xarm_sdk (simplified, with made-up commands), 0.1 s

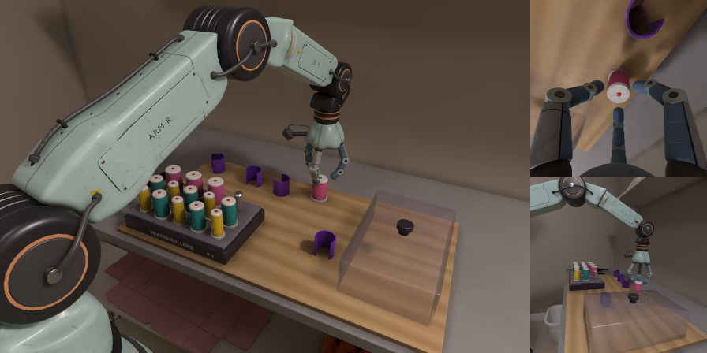R 605 -211 85, 0 0 -100, 99 -15 0, 48, tips 0 -32 146, 27 16 146, -28 16 146. Base. Camera -234 -344 578, 81 27 -51, 32 -95 0
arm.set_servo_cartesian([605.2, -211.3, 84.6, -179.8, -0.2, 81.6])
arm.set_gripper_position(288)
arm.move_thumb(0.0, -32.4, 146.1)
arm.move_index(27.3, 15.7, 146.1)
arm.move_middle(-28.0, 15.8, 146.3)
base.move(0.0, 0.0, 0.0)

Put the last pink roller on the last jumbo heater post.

arm.set_servo_cartesian([605.2, -211.3, 71.6, -179.8, -0.2, 81.6])
arm.set_gripper_position(241)
arm.move_thumb(0.0, -29.4, 145.1)
arm.move_index(23.3, 13.7, 145.1)
arm.move_middle(-23.0, 13.8, 145.3)
